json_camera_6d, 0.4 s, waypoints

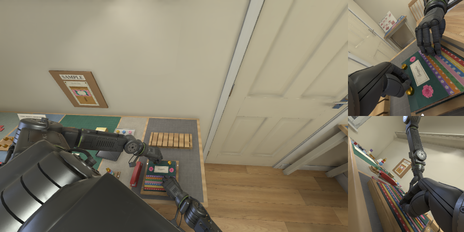R -53 332 653, -43 18 88, -51 -86 -7, 0, tips 8 35 102, 17 38 104, 3 42 107, -10 51 101, -23 40 92. L -97 247 721, 1 69 72, -99 9 -8, 0, tips 17 -47 98, 21 -51 106, 5 -46 104, -8 -34 49, -18 -33 44. Base. Head 33 46. Camera 740, 0 -69 -72
{"right": {"position": [-0.053, 0.332, 0.653], "rotation": [-0.745, 0.480, -0.464, -0.507, -0.859, -0.074], "gripper": 0.000, "thumb": [0.008, 0.035, 0.102], "index": [0.017, 0.038, 0.104], "middle": [0.003, 0.042, 0.107], "ring": [-0.010, 0.051, 0.101], "little": [-0.023, 0.040, 0.092]}, "left": {"position": [-0.097, 0.247, 0.721], "rotation": [0.122, 0.715, -0.688, -0.993, 0.093, -0.079], "gripper": 0.000, "thumb": [0.017, -0.047, 0.098], "index": [0.021, -0.051, 0.106], "middle": [0.005, -0.046, 0.104], "ring": [-0.008, -0.034, 0.049], "little": [-0.018, -0.033, 0.044]}, "base": [0.000, 0.000, 0.000], "head": [0.572, 0.802]}

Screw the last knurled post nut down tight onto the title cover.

{"right": {"position": [-0.054, 0.333, 0.655], "rotation": [-0.745, 0.480, -0.463, -0.509, -0.858, -0.069], "gripper": 0.000, "thumb": [0.008, 0.032, 0.102], "index": [0.017, 0.037, 0.103], "middle": [0.004, 0.038, 0.105], "ring": [-0.010, 0.051, 0.101], "little": [-0.023, 0.040, 0.092]}, "left": {"position": [-0.100, 0.245, 0.721], "rotation": [0.121, 0.714, -0.690, -0.993, 0.089, -0.081], "gripper": 0.003, "thumb": [0.013, -0.030, 0.104], "index": [0.020, -0.048, 0.105], "middle": [0.005, -0.048, 0.105], "ring": [-0.008, -0.035, 0.051], "little": [-0.018, -0.034, 0.046]}, "base": [0.000, 0.000, 0.000], "head": [0.572, 0.802]}
